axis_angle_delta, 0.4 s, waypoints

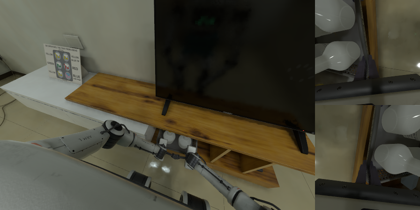R 458 -102 152, 45 1 -89, 89 5 45, 7. L 449 77 151, 45 1 -89, -89 -5 -45, 7. Base. Camera 145 25 981, 63 21 -74, 32 -95 0

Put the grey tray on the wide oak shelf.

right position: 0.9 -0.1 -0.9; rotation: 0.53 -0.54 -0.66 0.1; gripper: 0.0
left position: 0.9 0.0 -0.8; rotation: -0.68 -0.73 -0.05 1.1; gripper: 0.0
